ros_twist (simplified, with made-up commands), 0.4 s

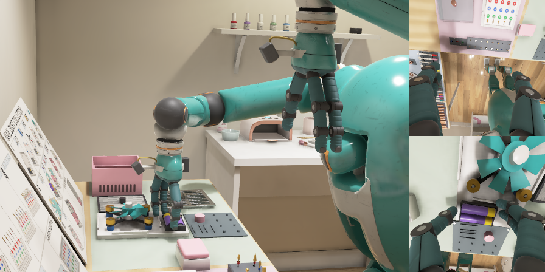R 510 -117 37, 0 -1 -100, 16 -99 1, 73, tips 0 -44 145, 12 42 147, -12 49 147. L 383 302 318, 0 0 -100, 0 -100 0, 126, tips 0 75 145, 12 -74 147, -12 -74 147. Base. Camera 746 1070 481, -25 -95 -21, -97 25 4

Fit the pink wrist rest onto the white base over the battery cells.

right_twist: {linear: {x: -0.002, y: 0.008, z: 0.032}, angular: {x: 0.00, y: 0.00, z: 0.15}}
right_gripper: {position: 0.071}
right_thumb: {thumb_x: 0.000, thumb_y: 0.000, thumb_z: 0.000}
right_index: {index_x: 0.000, index_y: 0.003, index_z: 0.000}
right_middle: {middle_x: 0.000, middle_y: -0.009, middle_z: 0.000}
left_twist: {linear: {x: 0.000, y: 0.000, z: 0.000}, angular: {x: 0.00, y: 0.00, z: 0.00}}
left_gripper: {position: 0.126}
left_thumb: {thumb_x: 0.000, thumb_y: 0.000, thumb_z: 0.000}
left_index: {index_x: 0.000, index_y: 0.000, index_z: 0.000}
left_middle: {middle_x: 0.000, middle_y: 0.000, middle_z: 0.000}
cmd_vel: {linear: {x: 0.000, y: 0.000}, angular: {z: 0.000}}
